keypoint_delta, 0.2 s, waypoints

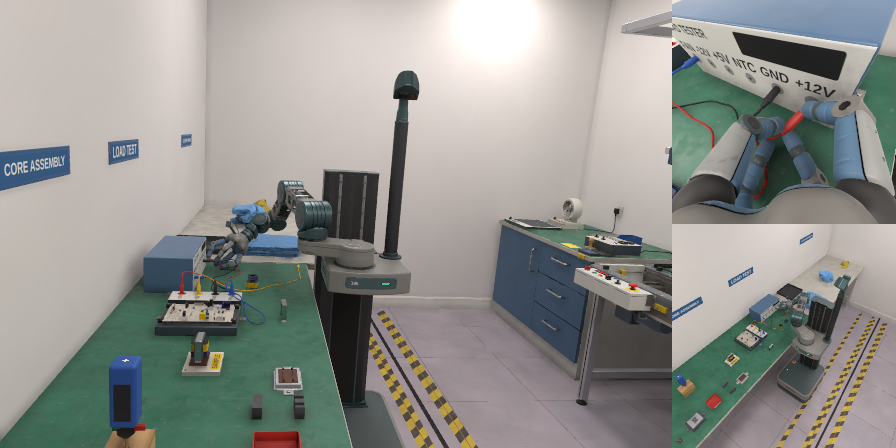R -461 570 2018, -59 55 -59, -9 68 73, 3, tips 0 -11 159, 44 0 157, 0 11 158, -32 0 157. Base. Camera 607, 1 18 98, 100 -6 0

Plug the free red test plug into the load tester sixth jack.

R492500500504503501505497494t500503499i499500501m500496498r500500500 B500500500
